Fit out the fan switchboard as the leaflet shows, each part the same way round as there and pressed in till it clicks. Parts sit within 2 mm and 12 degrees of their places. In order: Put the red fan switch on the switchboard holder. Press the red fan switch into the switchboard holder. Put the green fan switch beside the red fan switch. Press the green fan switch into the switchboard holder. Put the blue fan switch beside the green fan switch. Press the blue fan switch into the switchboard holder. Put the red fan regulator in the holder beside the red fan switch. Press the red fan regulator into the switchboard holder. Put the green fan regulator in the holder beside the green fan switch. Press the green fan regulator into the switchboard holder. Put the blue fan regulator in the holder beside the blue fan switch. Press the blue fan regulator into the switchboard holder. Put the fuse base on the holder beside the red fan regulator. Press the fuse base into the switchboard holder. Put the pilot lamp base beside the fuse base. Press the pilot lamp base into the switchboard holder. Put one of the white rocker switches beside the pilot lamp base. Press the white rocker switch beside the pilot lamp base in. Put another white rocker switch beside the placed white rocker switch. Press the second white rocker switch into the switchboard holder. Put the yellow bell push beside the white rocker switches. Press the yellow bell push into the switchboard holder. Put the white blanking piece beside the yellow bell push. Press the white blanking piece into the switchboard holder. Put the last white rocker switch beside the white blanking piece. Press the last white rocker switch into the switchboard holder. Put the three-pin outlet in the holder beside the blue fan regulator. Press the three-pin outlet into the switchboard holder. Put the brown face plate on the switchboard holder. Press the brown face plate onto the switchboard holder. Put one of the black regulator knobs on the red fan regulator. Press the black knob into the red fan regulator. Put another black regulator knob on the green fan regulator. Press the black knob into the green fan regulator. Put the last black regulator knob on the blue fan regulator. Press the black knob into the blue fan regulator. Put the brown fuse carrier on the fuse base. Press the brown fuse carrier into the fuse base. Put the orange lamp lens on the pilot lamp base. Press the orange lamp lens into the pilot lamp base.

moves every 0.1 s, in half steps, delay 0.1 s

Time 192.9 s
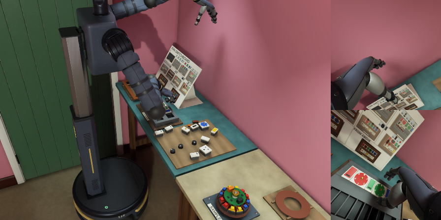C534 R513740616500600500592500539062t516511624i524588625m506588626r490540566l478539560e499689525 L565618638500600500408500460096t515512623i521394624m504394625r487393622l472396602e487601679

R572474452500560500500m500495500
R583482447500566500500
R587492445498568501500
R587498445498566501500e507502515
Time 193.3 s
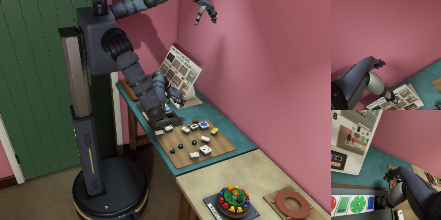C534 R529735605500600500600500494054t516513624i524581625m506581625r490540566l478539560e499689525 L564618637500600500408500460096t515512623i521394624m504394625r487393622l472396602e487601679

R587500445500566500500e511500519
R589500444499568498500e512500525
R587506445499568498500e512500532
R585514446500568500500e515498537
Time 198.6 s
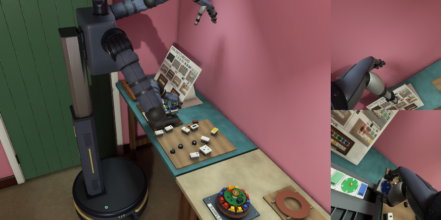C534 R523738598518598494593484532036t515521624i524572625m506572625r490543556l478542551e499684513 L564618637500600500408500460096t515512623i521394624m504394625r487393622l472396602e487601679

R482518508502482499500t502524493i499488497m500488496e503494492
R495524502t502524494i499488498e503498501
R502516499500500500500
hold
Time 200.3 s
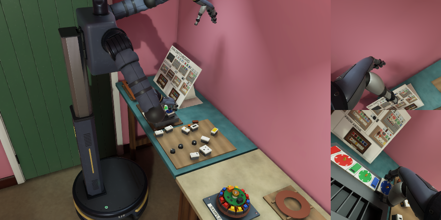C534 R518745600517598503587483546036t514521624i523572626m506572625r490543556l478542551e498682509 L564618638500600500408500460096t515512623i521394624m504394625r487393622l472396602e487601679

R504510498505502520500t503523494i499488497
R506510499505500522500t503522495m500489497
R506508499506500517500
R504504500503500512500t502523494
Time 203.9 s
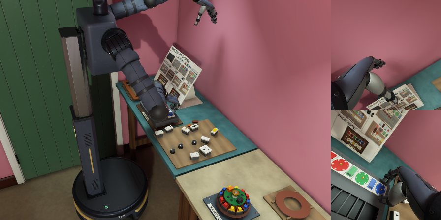C534 R519741599500600500591500542040t515519624i524574626m506575625r490541566l478539560e502679509 L564618637500600500408500460096t515512623i521394624m504394625r487393622l472396602e487601679

Rt499502500i500495500
Rt499498501i500498500m500497501r500500501l500500501
Rt501514497i499494498m500493498r500501499l500500499
Rt500501500i500499500m500498500r500501500l500501500
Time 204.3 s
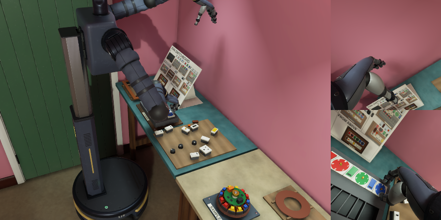C534 R519741599500600500591500542031t515524624i524569625m506571625r490540566l479539560e502679509 L564618637500600500408500460096t515512623i521394624m504394625r487393622l472396602e487601679

Rt501508498i500495499m500495498r500500499l500500499
Rt499493502i501503501m500502501r500500501l500500501
R500502500
Ri500504501
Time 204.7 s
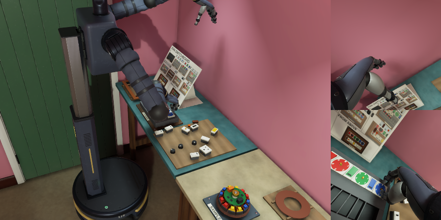C534 R519741600500600500591500542019t516531623i524565624m506566624r490540565l479539559e502679509 L564618638500600500408500460096t515512623i521394624m504394625r487393622l472396602e487601679

R500504500e505498502
R500506500
R500510500
R498518501
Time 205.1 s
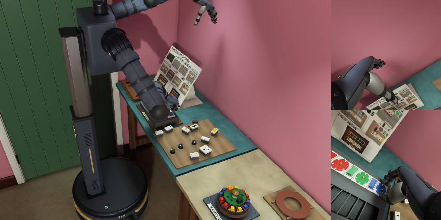C534 R520742600500600500591500542028t515525625i524568625m506568625r490541566l479539560e503679509 L564618638500600500408500460096t515512623i521394624m504394625r487393622l472396602e487601679

R498522501
R500520500
R499520498
R499526498m500501501
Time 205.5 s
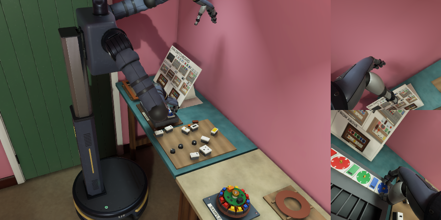C534 R520745600500600501591500542028t514525625i523568625m506568625r490541566l479539560e502680510 L564618637500600500408500460096t515512623i521394624m504394625r487393622l472396602e487601679

R498528496t501501500
hold
R498528496t502503500i501503502m500503502 L506504504
hold
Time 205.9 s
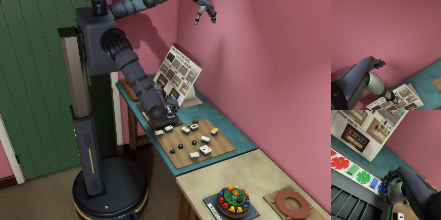C534 R520745600501600501591498542028t514523625i523566624m506567624r490541566l479539560e502680510 L563618637500600500408500460096t515512623i521394624m504394625r487393622l472396602e487601679

Rt502504499i501504502 L506502504
R496518495t502495499i502515501m501514501
R496502495t503489499i502522500m501521501
R499484498t502486500i502524500m501522501
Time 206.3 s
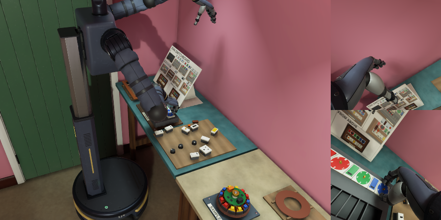C534 R520745600501600501591498542029t515524624i523567625m506568625r490541566l479539560e502680510 L563618637500600500408500460096t515512623i521394624m504394625r487393622l472396602e487601679

R503468501t500493500i500512499m500511500e513486499
R515460489500498500500t499498500i499498500m499498499 L499498498
R538462472500494500500i499493500m499494499
R562470457500492500500m500494500
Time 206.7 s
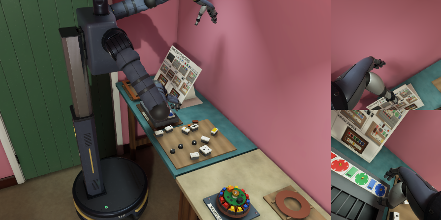C534 R521740599500600500591500542060t516512624i524587625m507587625r490541566l479539560e504677508 L565618638500600500408500460096t515512623i521394624m504394625r487393622l472396602e487601679

R576478450500490500500i500497500
R581488446500490500500
R583500445500490500500
R579514446500490500500
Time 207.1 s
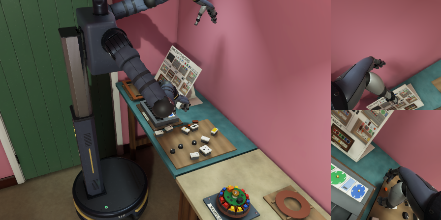C534 R536735588500600500588500548054t516512624i524581625m506581625r490541566l479539560e507666498 L564618637500600500408500460096t515512623i521394624m504394625r487393622l472396602e487601679

R573530449500490500500e510468482
R562536457500492500500e510480493
R545534468500494500500 L500500500
R527522481
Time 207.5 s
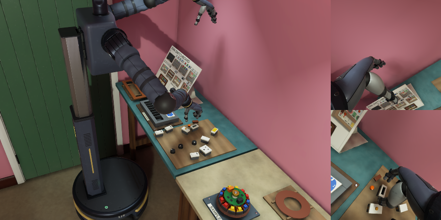C534 R552740578500600500584500554054t516512624i524581625m507581625r490541566l479539560e509658494 L564618638500600500408500460096t515512623i521394624m504394625r487393622l472396602e487601679

R510510493
hold
hold
hold
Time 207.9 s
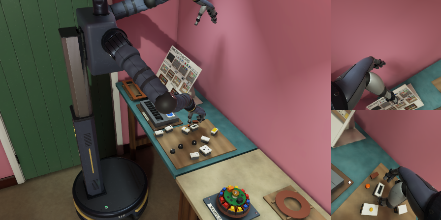C534 R555744575500600500583500556054t516512624i524581625m507581625r490541566l479539560e509658494 L564618638500600500408500460096t515512623i521394624m504394625r487393622l472396602e487601679

R500526500
R498550501
R498546501
R500528500
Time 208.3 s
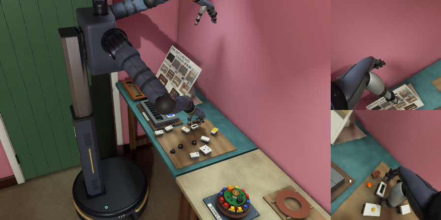C534 R555749575500600500583500556054t516512624i524581625m507581625r490541566l479539560e509661496 L564618638500600500408500460096t515512623i521394624m504394625r487393622l472396602e487601679

R498514501
hold
hold
Rt499504500i500496500m500496500
